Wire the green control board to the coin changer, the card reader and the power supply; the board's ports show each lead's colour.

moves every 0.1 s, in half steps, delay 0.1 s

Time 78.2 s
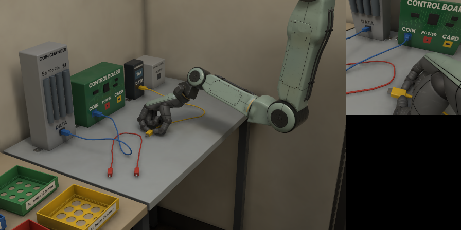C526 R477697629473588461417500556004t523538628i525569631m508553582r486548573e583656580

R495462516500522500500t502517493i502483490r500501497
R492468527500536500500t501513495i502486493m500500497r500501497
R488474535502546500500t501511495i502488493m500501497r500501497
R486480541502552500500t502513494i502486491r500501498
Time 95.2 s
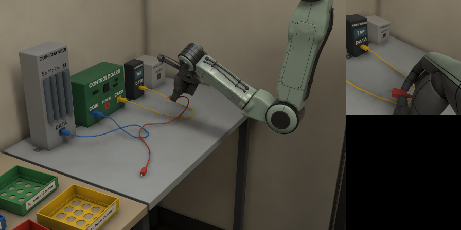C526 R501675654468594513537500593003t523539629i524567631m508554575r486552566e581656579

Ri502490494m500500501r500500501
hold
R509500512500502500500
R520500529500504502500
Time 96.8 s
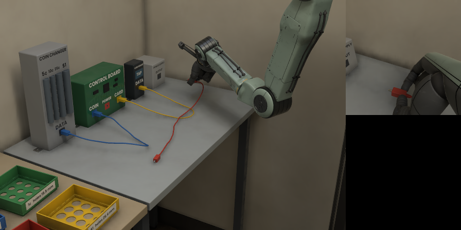C526 R519681710463590524555500584003t524539629i525567631m508554575r486552567e574652597

R443522584504508502500
R432520574504506502500
R428516562
R431510550
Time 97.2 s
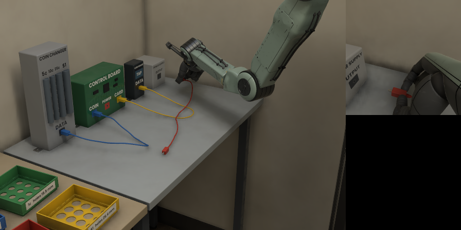C526 R505687730463589528558499581003t524539629i525567631m508554575r486552567e560642616

R442504535
R455502525
R473500514
R488498505
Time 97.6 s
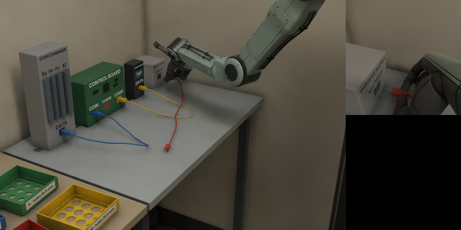C526 R495688736463589528558499581003t524539629i525567631m508554575r486552567e553635624

Rt502519491i503482488
Rt502514493i503485491m500500499r500501499
Rt501510496i502489494m500500498
Rt501509496i502490494m500500499
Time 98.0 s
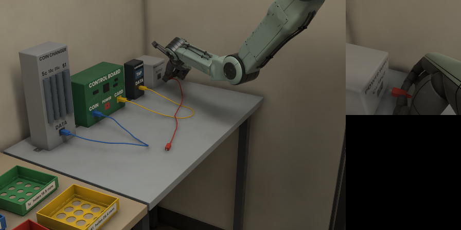C526 R495688736463588528558498581003t524539629i525567631m508554575r486552566e553635624

hold
R496500502500498500500m500500501r500500501
R488500505500494500500
R486500507500494500500
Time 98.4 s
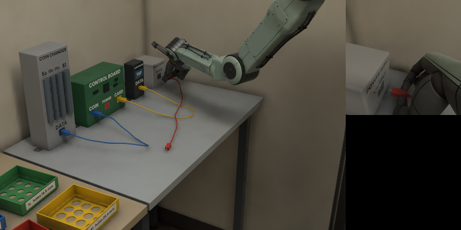C526 R494688737462588528557498582003t524539629i525567631m508554575r486552567e552634625

R486500507500494500500
R488498507
R490498507
R492500504
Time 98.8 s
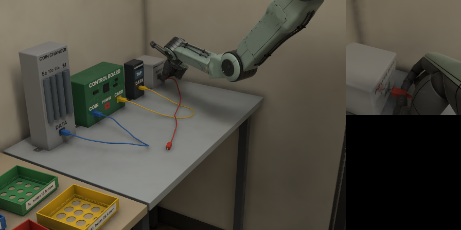C526 R491688738462588527554498584003t524539629i525567631m508554575r486553567e551632626

R492500504
hold
Rt501511495i502488493m500500501r500499500
Rt501514494i502486492
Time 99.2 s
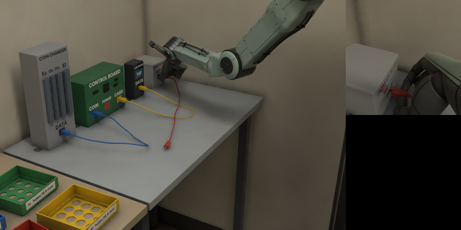C526 R491688739462588527555499584003t524539629i526567631m508554575r486552567e550631627

Rt502516493i503484490
Rt502518491i502482488
Rt503520490i503480486
R496500500t503521489
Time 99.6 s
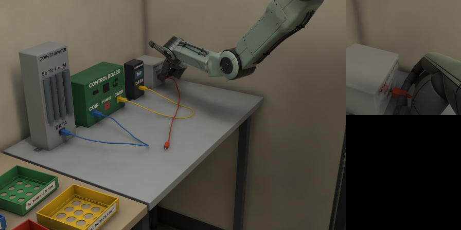C526 R490688739462588527555498584003t523539629i525567631m508555576r486552567e550631627

R494500502
R490500503502502502500
R484500505
R482500507
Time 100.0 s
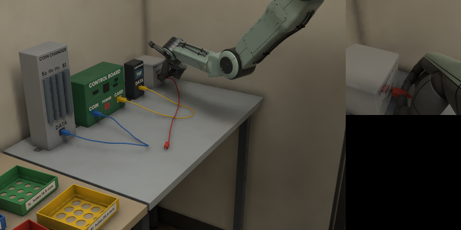C526 R490688739461588527555498583003t523539629i525567631m508555576r486552567e550631627

R480498507
R482498507
R480498505
R480498505
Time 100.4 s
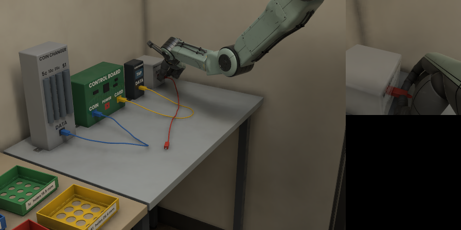C526 R489688740461588528556498583003t522539628i525567631m508555576r486552567e548629629

R478498507t503521489
hold
R482500505
R486500505
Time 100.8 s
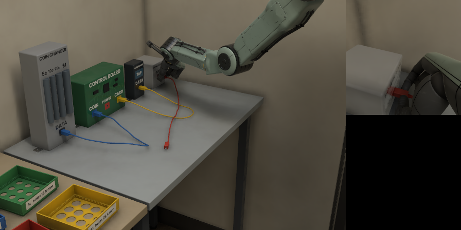C526 R488688740461588528556498583002t521540628i524567631m508555576r486552567e548629629

R490500503
hold
R490500501
hold
R490500501
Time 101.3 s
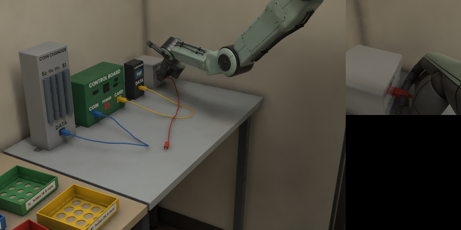C526 R488688740461588528556498583002t521540628i524567631m508555576r486552567e548629629

hold
Rt504519490i504480487
R492500500t502510496i502490495
R496500498t500499500i500499500
R498500498i500501500
Ri500501500
R500502498t500499500i500501499
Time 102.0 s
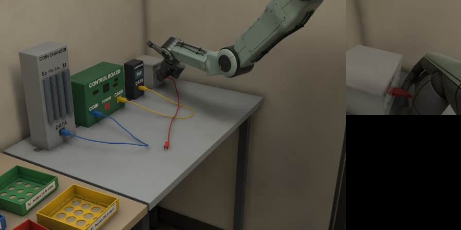C526 R488688740461588528555498583004t521539628i524569632m508555576r486552567e548630628

Rt500498500i500501499
Rt500494500i499505499m500500501r500499501
Rt501492501i498512499m500499506r500498506
Rt501490501i498514499m500498509r500499507
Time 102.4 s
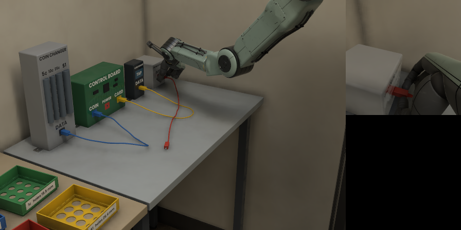C526 R488688740461588528555498583010t520535628i524572631m508554576r486551567e548630628

Rt502494501i499509500m500498509r500500508
Rt501499500i500502500m500500507r500499506
R506490496t501498499i500502500m500500505r500498505
R514474491t499495500i499505500
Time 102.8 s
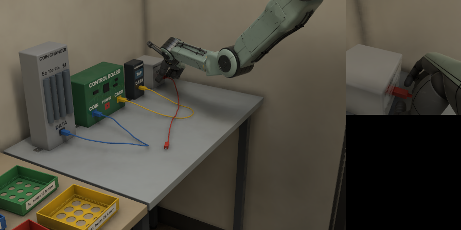C526 R489687739461588528555498583021t522528629i523583630m508553588r486549577e549631627

R519466477500494500500t500495500i499506500r500499502
R518468459500484500500r500500501
R515474441498474500500
R509482423498466500500
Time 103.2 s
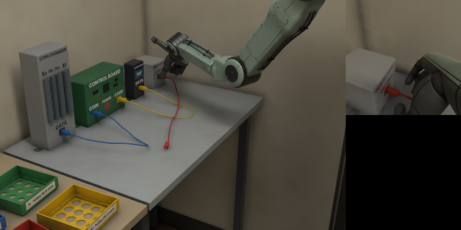C526 R492681733459588524548498587028t522523629i522589630m508552589r486548579e554636622

R507488413500458500500
R504494406500454498500
R504498400498452500500
R502502398498450500500
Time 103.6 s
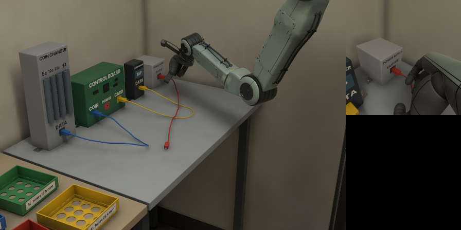C526 R493678712455589511519498598029t522523629i522589630m508552589r486548579e565646609

R502504398498450500500
R500504398498450500500
R500504396498450500500
R500506396498450500500
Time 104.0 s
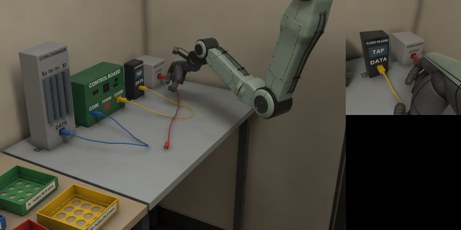C526 R493679689455589493482498598029t522523629i522589630m508552589r486548579e574652596

R500506396498450500500
R500506396498450500500
R498506396496450500500
R498506398496450500500
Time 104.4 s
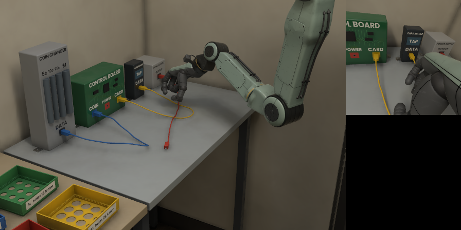C526 R494680666461589478448498585029t522523629i522589630m508552589r486548579e581655587

R498508396498448500500
R498510396498450500500
R500508396496450500500
R500510394496450500500
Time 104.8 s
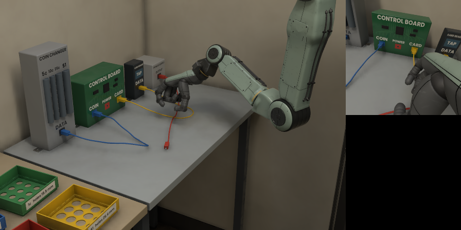C526 R494681642472589465420499561029t522523629i522589630m508552589r486548579e584656581

R498510398496452500500
R499512412496458500500
R498512428498466500500
R497516446498478500500
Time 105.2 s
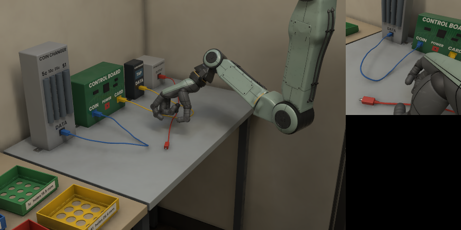C526 R494684621485589456405500531029t522523629i522589630m508552589r486548579e586656578

R496518464498488500500
hold
R500504496
hold
